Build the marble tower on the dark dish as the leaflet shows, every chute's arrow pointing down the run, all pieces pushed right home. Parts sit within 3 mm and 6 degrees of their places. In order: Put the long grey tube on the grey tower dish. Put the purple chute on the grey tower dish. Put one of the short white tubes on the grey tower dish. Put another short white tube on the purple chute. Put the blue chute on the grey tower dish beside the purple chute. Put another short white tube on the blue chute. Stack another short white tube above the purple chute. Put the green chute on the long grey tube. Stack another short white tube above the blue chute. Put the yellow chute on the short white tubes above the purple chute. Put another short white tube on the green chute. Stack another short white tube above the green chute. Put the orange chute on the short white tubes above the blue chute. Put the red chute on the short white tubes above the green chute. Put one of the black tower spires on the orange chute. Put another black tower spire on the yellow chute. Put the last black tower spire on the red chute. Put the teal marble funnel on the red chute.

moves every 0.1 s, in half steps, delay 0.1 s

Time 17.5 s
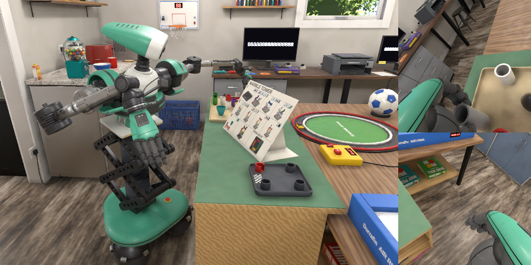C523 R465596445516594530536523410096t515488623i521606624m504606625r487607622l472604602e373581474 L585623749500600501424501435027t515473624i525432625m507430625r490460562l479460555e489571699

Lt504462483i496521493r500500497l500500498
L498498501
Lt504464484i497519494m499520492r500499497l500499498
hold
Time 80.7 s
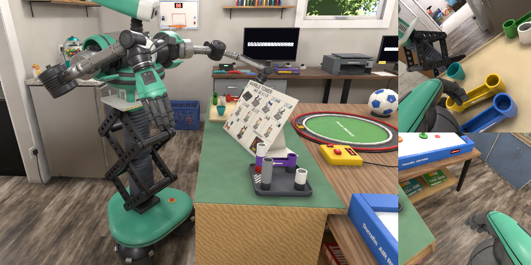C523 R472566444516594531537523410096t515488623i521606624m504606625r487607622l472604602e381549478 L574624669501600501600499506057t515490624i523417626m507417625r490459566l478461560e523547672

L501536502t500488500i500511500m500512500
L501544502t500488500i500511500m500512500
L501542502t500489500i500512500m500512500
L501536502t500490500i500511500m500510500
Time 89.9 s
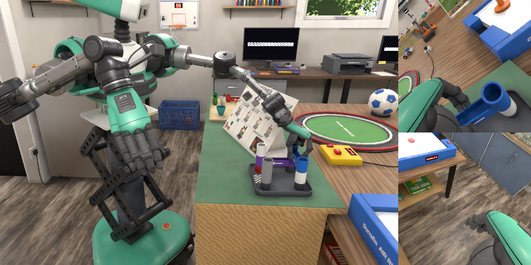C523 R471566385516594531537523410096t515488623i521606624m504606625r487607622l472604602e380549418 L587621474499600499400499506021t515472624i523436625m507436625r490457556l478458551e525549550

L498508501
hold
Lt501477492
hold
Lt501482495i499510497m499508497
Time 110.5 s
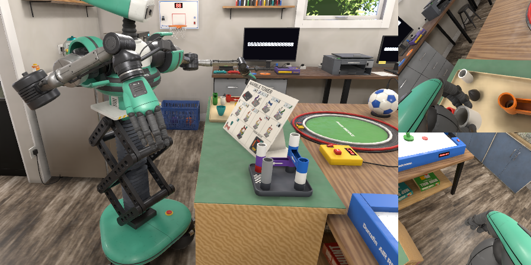C523 R471566413516594531537523410096t515488623i521606624m504606625r487607622l472604602e380549447 L584611705501600502430502429026t515474624i525436625m506431625r490459556l478458551e481563672

L489418400499516503500t503468488i497514495m500519492e484500505
L490418397498516501500t503465485i496516494m500521491e493494504
L488418395498514501500r500499500e501494502
L488418395498514501500
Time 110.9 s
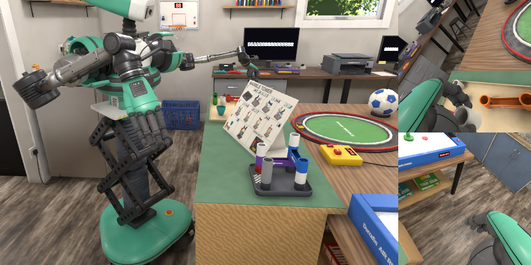C523 R471566413516594531537523410096t515488623i521606624m504606625r487607622l472604602e380549447 L582593683501600502423502437025t515474624i525436625m506431625r490457556l478458551e478563673

L490418397498516501500t504465486
L490420397499514503500t504466486i497516495
L490422394498514504500t504468487i497515495m499520491e539480491
L489422392497514502500t503470489i497513496m499519493e544480488
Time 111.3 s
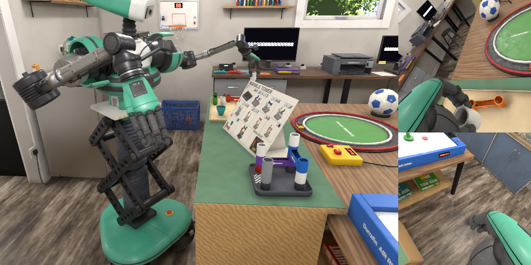C523 R471566413516594531537523410096t515488623i521606624m504606625r487607622l472604602e380549447 L579576660501600502416502445025t515474624i524436625m506431625r490457556l478458551e484559672

L489424392498514501500t503472490m500518493
L488434391498514501500t503473491i498512496m501517493
L488452383498514501500t502474491i498511496
L487478375498514501500t502475492m500516494
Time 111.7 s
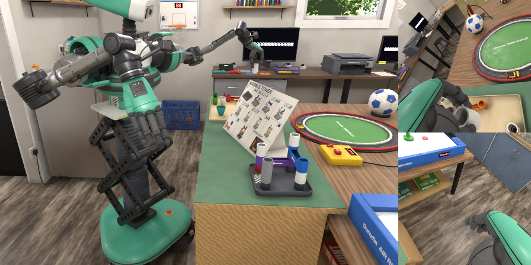C523 R471566413516594531537523410096t515488623i521606624m504606625r487607622l472604602e380549447 L577561636501600501411501454025t515474624i524436625m506431625r490457556l478458551e494551669

L486496370501512502500i498510497
L486502370500512500500t503473490i498511496m500517493
L486504370498512501500t503471489i498512496m500518492
L485504371498512501500t503470489i497513496m500519492
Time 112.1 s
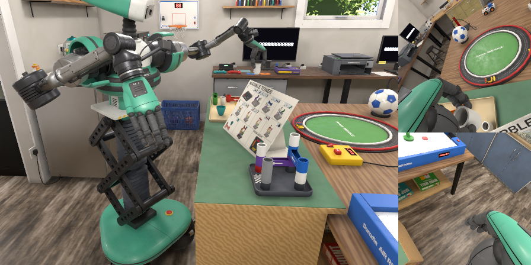C523 R471566413516594531537523410096t515488623i521606624m504606625r487607622l472604602e380549447 L574560608501600501407501463025t515474624i524436625m506431625r490457556l478458551e505541662

L485504371498512501500t504465486i497516495m500521491
L485504371498510501500t504464484i497517494m500522490e551444435
L485512371497508499500t504464485i497516494
L487520375499508498500t503466487i497515495m499520491
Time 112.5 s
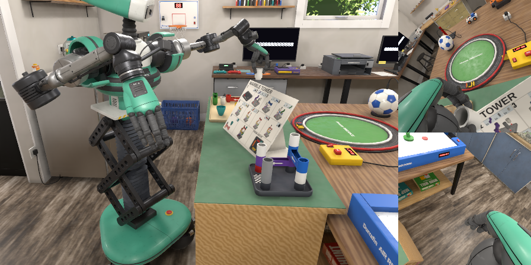C523 R471566413516594531537523410096t515488623i521606624m504606625r487607622l472604602e380549447 L570562579500600500405500470025t515474624i525437625m507431625r490457556l478458551e517530648

L486534377500508500500t503469488i496514495m499519492
L486538377498508501500t503471489i497512496m499517493
L486540377497506499500t503473491i497511497m500516494e532474400
L486540377499506498500t503475492i498510497
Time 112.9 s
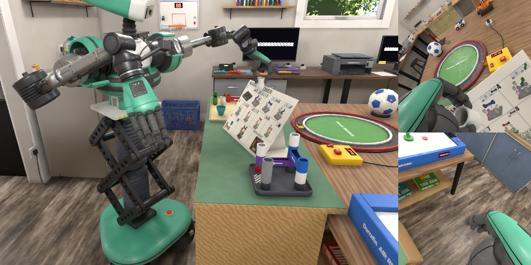C523 R471566413516594531537523410096t515488623i521606624m504606625r487607622l472604602e380549447 L567570551499600500403499476025t515474624i524436625m506431625r490457556l478458551e526523627

L486540377499506498500t502476492
L486540377t502477493m500515494
L487542379497504499500i497510497e504506382
L487542379t502475491i497511496m500516493e495510383
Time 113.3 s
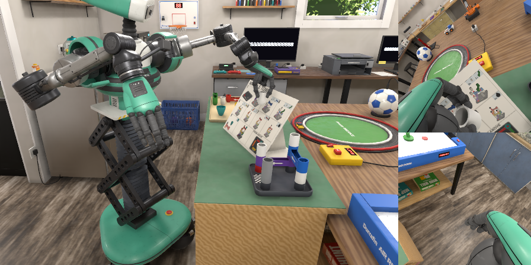C523 R471566413516594531537523410096t515488623i521606624m504606625r487607622l472604602e380549447 L563579524499600500402499479026t515474624i524436625m506431625r490457556l478458551e529523601

L486540380499504498500t502473491m500517493e485520386
L487540382t503469488i497514495m500519492e475530382
L490534394t504464485i497516494m500521491e468530397
L492530415t504463484m499521490e466528415
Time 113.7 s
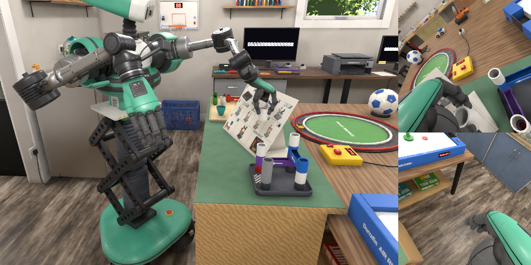C523 R471566413516594531537523410096t515488623i521606624m504606625r487607622l472604602e380549447 L559589498499600500402499481025t515474624i524436625m506432625r490457556l478458551e523528576

L496518443
L501508476t504464485
Lt503468488i498514496m501520492
Lt501476492i499510497m501516494
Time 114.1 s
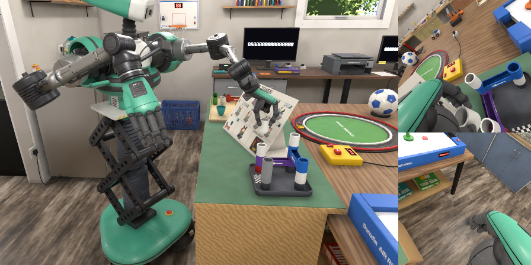C523 R471566413516594531537523410096t515488623i521606624m504606625r487607622l472604602e380549447 L558592488499600500402499481025t516474624i523436625m505432625r490457556l478458551e519531568

Lt500479494i499508498m501514495
Lt500481494m500513495
L500500500t500483495i498506498m500512495
L497506499498500501500
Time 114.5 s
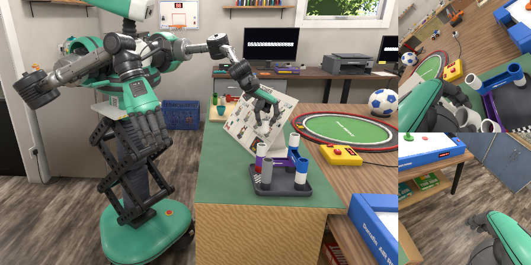C523 R471566413516594531537523410096t515488623i521606624m504606625r487607622l472604602e380549447 L558592488499600500402499481026t515475624i524436625m506431625r490457556l478458551e520531568

L494514499t501477493i498509497m500514494
L494524499497502499500t502473491i498511497m500516494
L494532499t502472490
L497534499m499517493
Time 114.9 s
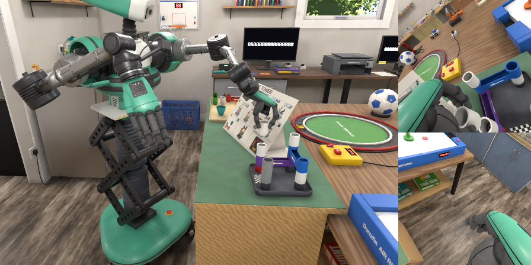C523 R471566413516594531537523410096t515488623i521606624m504606625r487607622l472604602e380549447 L557596488499600498402499482026t515475624i524436625m507432625r490457556l478458551e520533568

L500534500i498511496
L500530500
L498528501
L500522500
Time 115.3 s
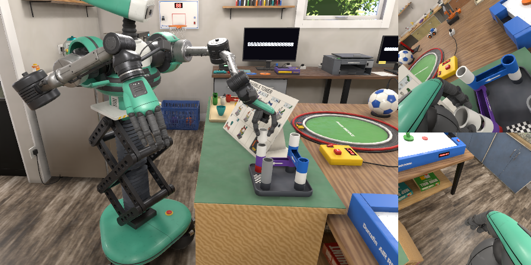C523 R471566413516594531537523410096t515488623i521606624m504606625r487607622l472604602e380549447 L557604488499600498402499482025t515474624i524437625m506432625r490457556l478458551e520537568

L500518500
L500514500
L500508500t502473491i498510497
L498506501t503471490i498511497
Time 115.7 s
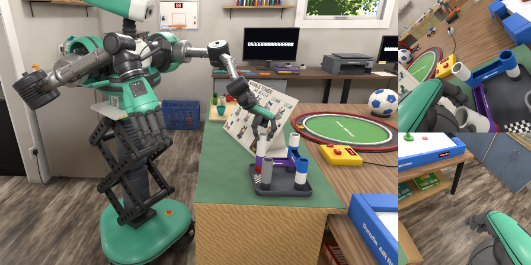C523 R471566413516594531537523410096t515488623i521606624m504606625r487607622l472604602e380549447 L557607488499600498402499482025t515475624i524437625m506432625r490457556l478458551e520539567

Lt503467488i497513496m499519492
L501506502t504464485i497515495m499521491
Lt504463484i497516494m499522490e499496498
hold
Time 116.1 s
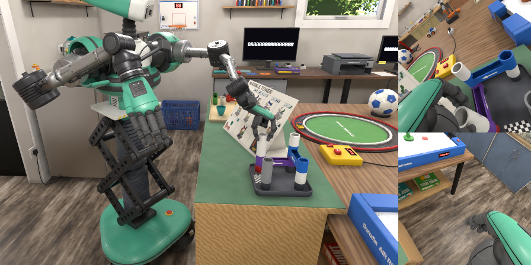C523 R471566413516594531537523410096t515488623i521606624m504606625r487607622l472604602e380549447 L557607487500600498402499482025t515474624i523437625m505432625r490457556l478458551e520538567

Lt504464485i498515494
hold
Lt503467487i498513495m501520491
L498506501t502468488i498512496m502519492e503524505
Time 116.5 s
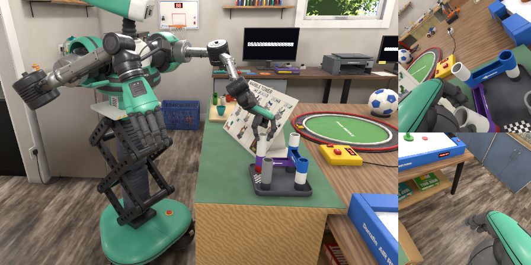C523 R471566413516594531537523410096t515488623i521606624m504606625r487607622l472604602e380549447 L557607487499600498402499482025t515474624i523437625m504432625r490457556l478458551e520538567

Lt502469488e505548508
L498504501m501519492e504556509
Lt502470489m499518493e500558507
L499504498e496558505
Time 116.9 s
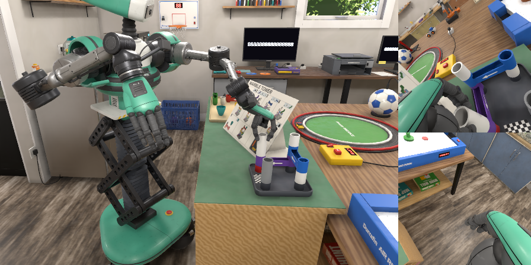C523 R471566413516594531537523410096t515488623i521606624m504606625r487607622l472604602e380549447 L557607488499600498402499482025t515474624i524436625m507432625r490457556l478458551e520548569

Le492558503
Le488556500
L499502498e483554499
Lt502471490i498511497e478554495
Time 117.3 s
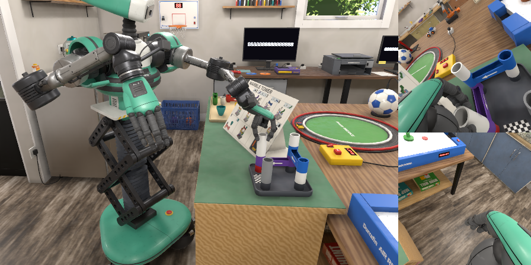C523 R471566413516594531537523410096t515488623i521606624m504606625r487607622l472604602e380549447 L557607488499600498402499482025t515474624i523437625m506432625r490457556l478458551e518560568

L497502499499500498500e477552494
L497502499e473548492
L500502500m500517493e468546488
Lt501472490e465542483
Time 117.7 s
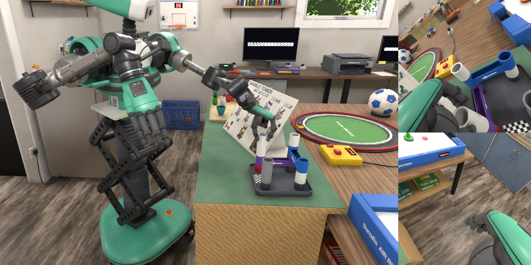C523 R471566413516594531537523410096t515488623i521606624m504606625r487607622l472604602e380549447 L557607488500600498402499482025t515475624i523436625m506432625r490457556l478458551e512570567

L499500498e462540482
L499500498500500500500e460536479
Le457532478
L498498501e454526478
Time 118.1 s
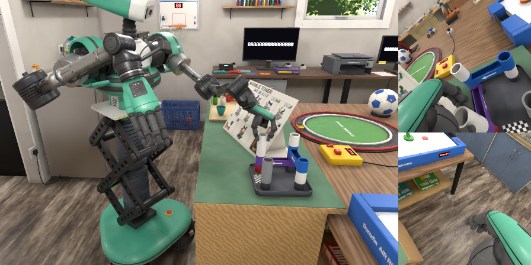C523 R471566413516594531537523410096t515488623i521606624m504606625r487607622l472604602e380549447 L557608488499600498402499482025t514475624i523437625m507432625r490457556l478458551e504578562

L498498501e452522474
Le451518473
L500500500500500500500t502477493i498508497m500514495e454512473
Lt501491498i499503499m500506498e472506483
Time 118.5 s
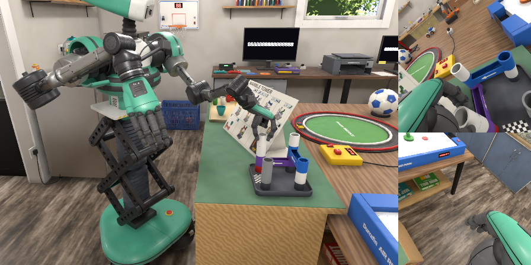C523 R471566413516594531537523410096t515488623i521606624m504606625r487607622l472604602e380549447 L557608488499600498402499482025t514475624i523437625m507432625r490457556l478458551e494581557

L500498500t500501500i500499500m500499500
Lt500501500i500499500e507500503
L500496500t500501500i500498500m500498500
L498494501t500501500i500498500m500498500e512496507
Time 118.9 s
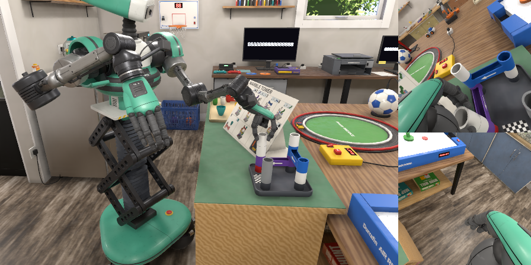C523 R471566413516594531537523410096t515488623i521606624m504606625r487607622l472604602e380549447 L557608488499600498402499482030t514477624i523435625m507430625r490457556l478458551e494581556

L499492503t500504500i500494500m500495500r500500501l500500501e513496508
L501484516t501509500i500488500m500490500r500502504l500502504e517504518
L500472533500502500500t501512500i500485500m500487500r500501503l500501503e524512530
L501460559500504500500t501509500m500492500r500502506l501502505e539520556
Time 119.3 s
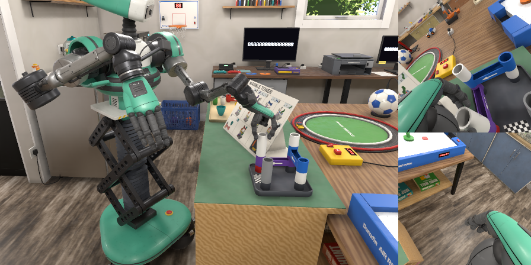C523 R471566413516594531537523410096t515488623i521606624m504606625r487607622l472604602e380549447 L557605490500600498402499482044t514483624i523426625m507422625r490458558l478460553e498582560

L501454585500506500500i500494500m500498500r500500504l501500503e546526573
L499450608501508502500r500500504l500500503e537530581
L499448618501508502500r500500502l500500502
L499448618501508502500r500500502e501534557
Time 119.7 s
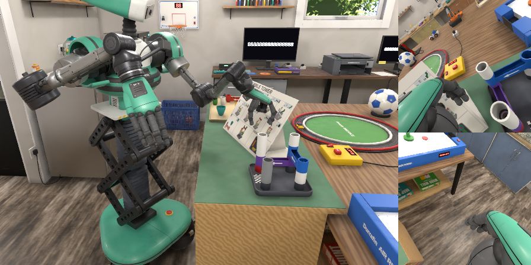C523 R471566413516594531537523410096t515488623i521606624m504606625r487607622l472604602e380549447 L558594509500600498401500487057t515490624i524418625m507417625r490459563l478460557e505589577

L498450616501508502500l501500501e451546506
L497452619501506502500r500500502l501500501e424544468
L496456625501504502500r500501501e429528458
L496460629503504501500r500501501e446512459
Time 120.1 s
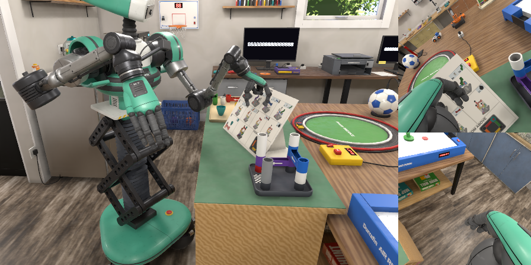C523 R471566413516594531537523410096t515488623i521606624m504606625r487607622l472604602e380549447 L558583535500600497400500492057t515490624i524417625m507417625r490459565l479460559e493597575

L498460631504504499500l500501501e463496458
L495460630504504499500e476482453
L492460630502504499500e493468449
L489462629502504499500e510456450
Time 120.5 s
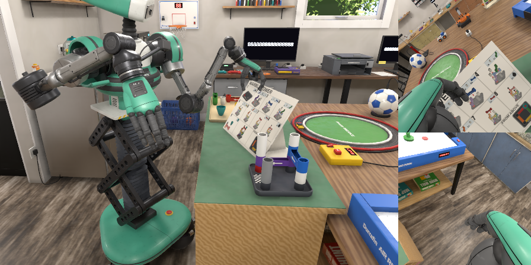C523 R471566413516594531537523410096t515488623i521606624m504606625r487607622l472604602e380549447 L557574563500600497400500496057t515490624i524417625m507417625r490460566l479461560e488594565

L489466629e525444455
L489476632504502499500e536440467
L485488634504504499500e546440482
L484498635e557438496
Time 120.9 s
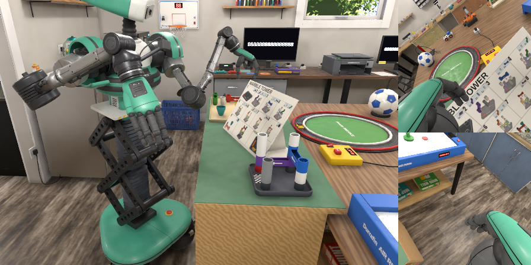C523 R471566413516594531537523410096t515488623i521606624m504606625r487607622l472604602e380549447 L555568591501600498400501498057t515490624i524417625m507417625r490460566l479461560e495581558

L484502635503502501500e566434509
L484504635503504501500e574430525
L481506635e579428539
L480524630506502501500e570440552
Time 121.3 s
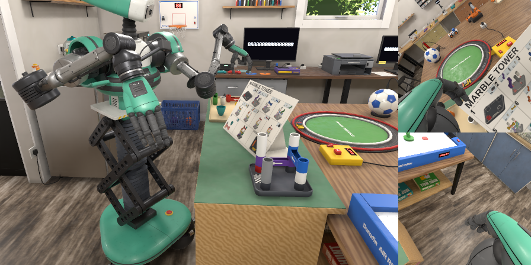C523 R471566413516594531537523410096t515488623i521606624m504606625r487607622l472604602e380549447 L551568620501600498400501501057t515490624i524417625m507417625r490460566l479461560e511566563

L480544626e558470567
L479554621503502501500e549494582
L478558620e542500590
L478560620503500501500e540476586
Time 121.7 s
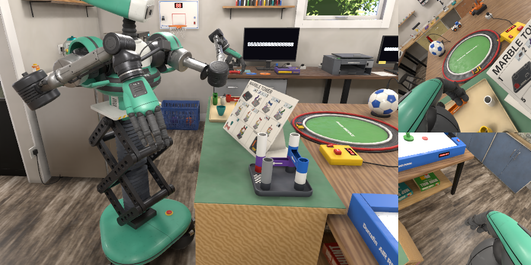C523 R471566413516594531537523410096t515488623i521606624m504606625r487607622l472604602e380549447 L547577647501600500400501503057t515490624i524417625m507417625r490460566l479461560e523562580

L477560621e541442583
L475558619503502501500e536422591
L474558617e525418603
L473560616e512438612
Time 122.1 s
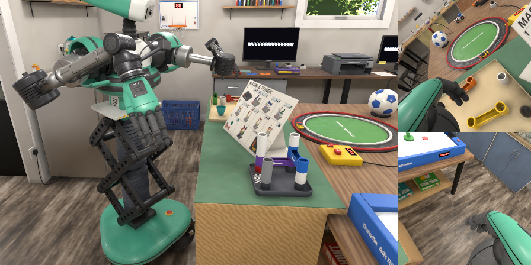C523 R471566413516594531537523410096t515488623i521606624m504606625r487607622l472604602e380549447 L542590673500600500400500504057t515490624i524417625m507417625r490460566l479461560e531547601

L473562616e498476616
L473560616504500502500
L473558616
L472558617
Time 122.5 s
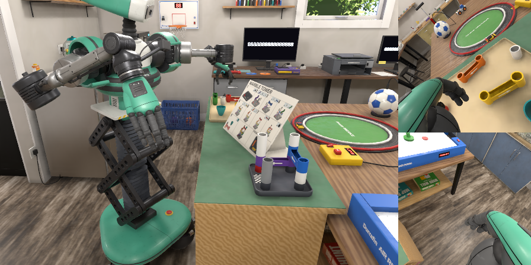C523 R471566413516594531537523410096t515488623i521606624m504606625r487607622l472604602e380549447 L536602699500600500400500504057t515490624i524417625m507417625r490460566l479461560e528546627

L470558615
L470558611503502501500
L472556607501502502500
L474550596
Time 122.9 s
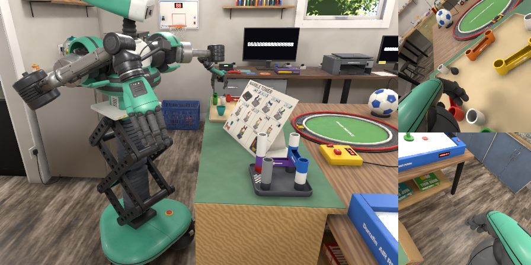C523 R471566413516594531537523410096t515488623i521606624m504606625r487607622l472604602e380549447 L529615723499600500400499505057t515490624i524417625m507417625r490460566l479461560e514547652

L479542581
L488524551
L496508519
L501502502
